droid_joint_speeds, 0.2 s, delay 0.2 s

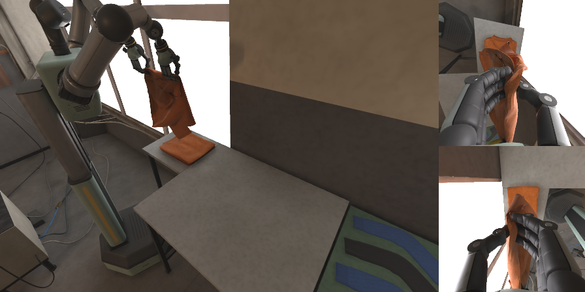R joints 142 40 -111 119 -71 25 -33, 500 -146 593, 31 14 -94, -86 -38 -34, 3, tips 0 -8 143, 23 9 145, 0 13 147, -23 10 145. L joints 155 17 -108 127 -69 35 39, 403 75 592, 32 14 -94, 86 37 35, 5, tips 0 8 143, 23 -10 145, 0 -14 147, -23 -10 145. Torso joints 934. Base. Camera 178 -1197 924, 38 71 -59, 87 -49 -4

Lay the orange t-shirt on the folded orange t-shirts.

[-0.16, 0.04, -0.05, 0.09, 0.08, -0.21, 0.03, 1.00, 0.000, 0.000, 0.000, 0.000, 0.000, 0.000, 0.000, 0.000, 0.000, 0.000, 0.000, 0.000, -0.18, -0.05, -0.06, 0.07, 0.06, -0.24, 0.11, 1.00, 0.000, 0.000, 0.000, 0.000, 0.000, 0.000, 0.000, 0.000, 0.000, 0.000, 0.000, 0.000, 0.000, 0.000, 0.000, 0.00]
